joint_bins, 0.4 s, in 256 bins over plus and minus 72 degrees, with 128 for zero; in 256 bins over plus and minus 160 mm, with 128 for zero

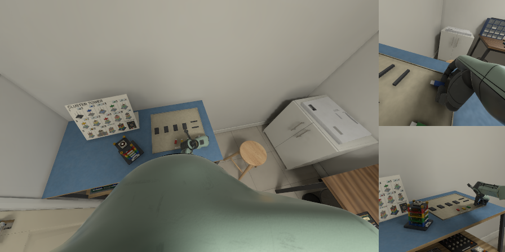R joints 11 -5 88 -40 -58 103, 522 -193 6, 44 -3 -90, -2 -100 2, 2, tips 22 41 128, 25 72 131, 8 52 79, -13 50 71. Torso joints 826. Base. Camera 98 -14 941, 52 -11 -85, -20 -98 0

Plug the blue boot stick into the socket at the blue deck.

117 122 145 131 116 125 0 128 123 130 127 132 130 128 129 126 128 129 126 128 128 128 128
